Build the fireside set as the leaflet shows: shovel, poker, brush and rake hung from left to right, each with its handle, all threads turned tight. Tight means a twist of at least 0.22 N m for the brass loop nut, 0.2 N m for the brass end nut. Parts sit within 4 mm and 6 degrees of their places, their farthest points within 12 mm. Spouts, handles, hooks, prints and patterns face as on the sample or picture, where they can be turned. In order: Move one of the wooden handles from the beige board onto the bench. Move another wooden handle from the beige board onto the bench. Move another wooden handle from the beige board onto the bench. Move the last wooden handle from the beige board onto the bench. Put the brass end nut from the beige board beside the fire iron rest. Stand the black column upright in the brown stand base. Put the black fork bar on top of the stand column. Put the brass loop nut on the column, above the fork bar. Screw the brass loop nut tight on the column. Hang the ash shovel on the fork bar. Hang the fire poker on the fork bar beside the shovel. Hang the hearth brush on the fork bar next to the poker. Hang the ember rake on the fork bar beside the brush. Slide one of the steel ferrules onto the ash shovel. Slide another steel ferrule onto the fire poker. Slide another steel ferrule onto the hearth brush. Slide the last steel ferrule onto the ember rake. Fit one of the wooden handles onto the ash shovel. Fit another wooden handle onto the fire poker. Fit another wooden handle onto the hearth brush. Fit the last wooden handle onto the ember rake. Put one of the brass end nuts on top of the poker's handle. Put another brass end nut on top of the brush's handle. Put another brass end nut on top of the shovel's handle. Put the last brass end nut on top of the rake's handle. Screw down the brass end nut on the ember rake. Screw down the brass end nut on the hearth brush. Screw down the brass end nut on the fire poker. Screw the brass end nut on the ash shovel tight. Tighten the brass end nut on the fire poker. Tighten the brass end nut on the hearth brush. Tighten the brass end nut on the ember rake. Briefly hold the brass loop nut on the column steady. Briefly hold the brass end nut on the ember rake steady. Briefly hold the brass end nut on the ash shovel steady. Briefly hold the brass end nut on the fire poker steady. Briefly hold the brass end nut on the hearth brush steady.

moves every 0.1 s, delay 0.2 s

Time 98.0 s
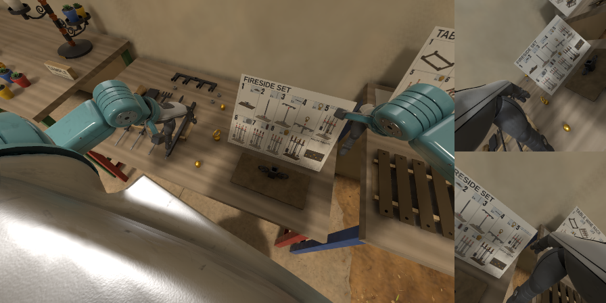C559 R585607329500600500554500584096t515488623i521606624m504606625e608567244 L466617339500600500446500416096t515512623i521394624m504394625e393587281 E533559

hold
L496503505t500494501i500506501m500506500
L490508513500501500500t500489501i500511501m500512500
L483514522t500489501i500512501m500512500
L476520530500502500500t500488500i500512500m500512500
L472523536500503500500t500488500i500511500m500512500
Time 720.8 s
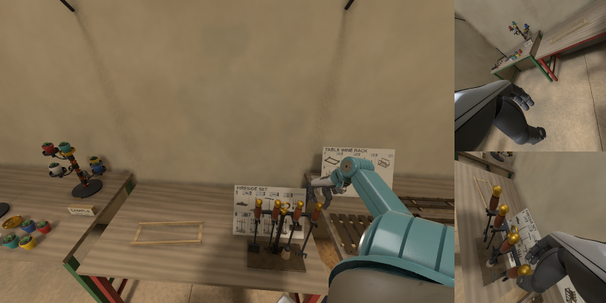C533 R592644383511598484447520582035t515521624i521572625m504572626e597593302 L408683179500600500565500424049t515485624i521421626m504421625e468587133 E459533

R500499498500442501500
R501500498500442500500
R502500498501442500500
R502499498501442500500
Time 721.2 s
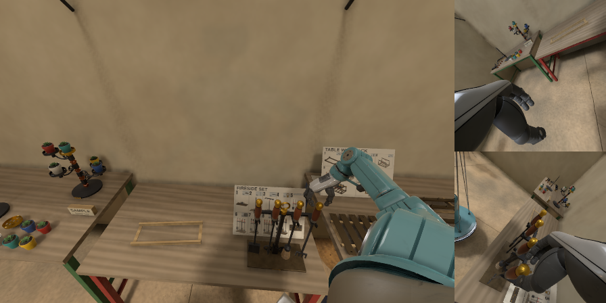C533 R592644382519598497403519514035t515521624i521572625m504572626e595583316 L408683179500600500565500424049t515485624i521421626m504421625e468587133 E459533

R502500498500442500500
R503503499500442500500
R502507500500446500500t500503500i500497500m500496499
R501506500500465499500t500505500i500495500m500494499
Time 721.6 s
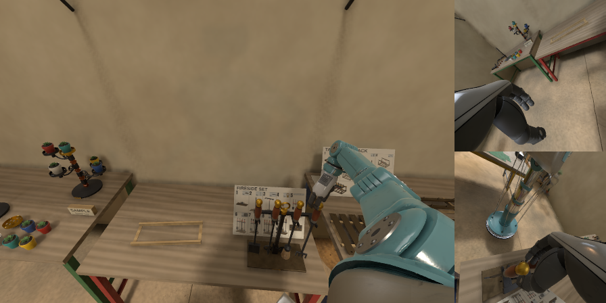C533 R593644382514598513425519437035t515521624i521572625m504572626e585576330 L408683179500600500565500424049t515485624i521421626m504421625e468587133 E459533

Ri500495500m500494500
R500501500500498500500t500504500i500495500m500495500
Rt500504500i500495500m500495500
R499500500500500500500t500504500i500495500m500495500
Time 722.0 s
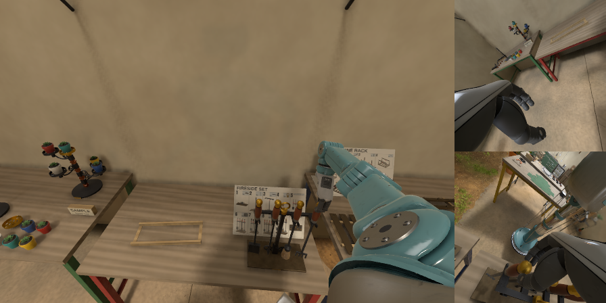C533 R594646382507598518466519408027t515525624i521567625m504567625e580576333 L408683179500600500565500424049t515485624i521421626m504421625e468587133 E459533

Rt500499500i500501500m500495500
Ri500501500m500495500
Rt500506499i500495499m500499499
Rt501512497i500492498
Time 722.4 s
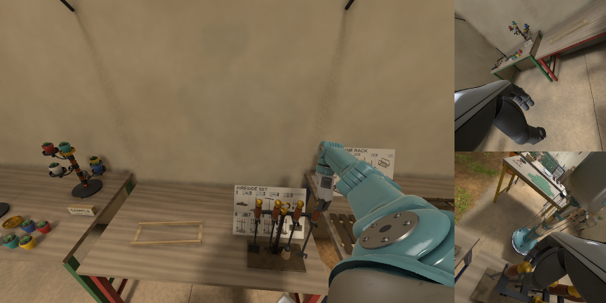C533 R593646382506598518466519408022t515527625i521565626m504562626e580576333 L408683179500600500565500424049t515485624i521421626m504421625e468587133 E459533

R500500501500504500500t500509498i500494499
R499500501500524500500t500508498m500498499
R498500500500545500500t501509498i499493498
R497501500500555500500i499492498m500497499
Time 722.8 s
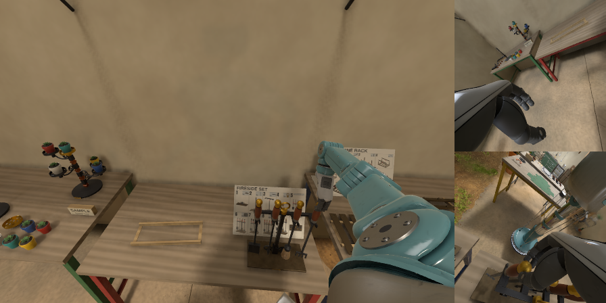C533 R594646382507598518464519409020t515528624i522564626m504562625e580576333 L408683179500600500565500424049t515485624i521421626m504421625e468587133 E459533

R498501501500557500500t502510498
R498500502500558500500t502512497i499492497m501497499
R498501502500558500500t503514497i499491497
R498501502500558501500t503514496
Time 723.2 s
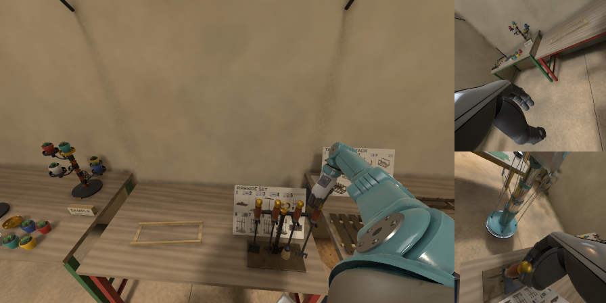C533 R593646382517598509413520455019t514528624i521563626m504561625e586578328 L408683179500600500565500424049t515485624i521421626m504421625e468587133 E459533

R499500502500558501500
R499500502500558500500e510524462
R499500502500558500500
R500501502501558500500
